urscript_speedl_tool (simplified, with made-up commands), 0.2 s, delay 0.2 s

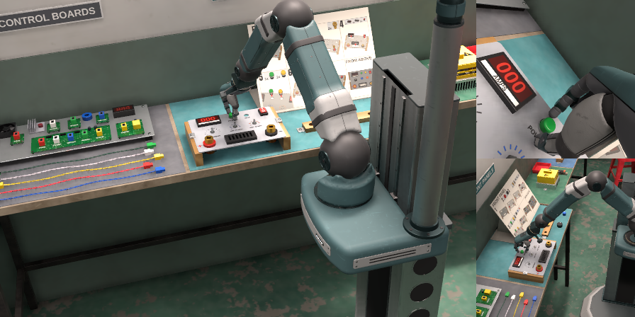R -86 1050 1812, 1 100 4, -46 -3 89, 15, tips 16 26 124, 16 68 126, 7 44 68. Base. Camera 1117, -4 56 83, 100 6 0

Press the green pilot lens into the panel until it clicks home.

speedl(in_tool([-0.006, 0.000, -0.043, 0.04, 0.03, 0.04]), a=5)
rq_move(235)
set_thumb([0.002, 0.024, -0.003])
set_index([0.000, -0.031, -0.003])
set_middle([0.003, 0.000, 0.005])
set_base([0.000, 0.000, 0.00])
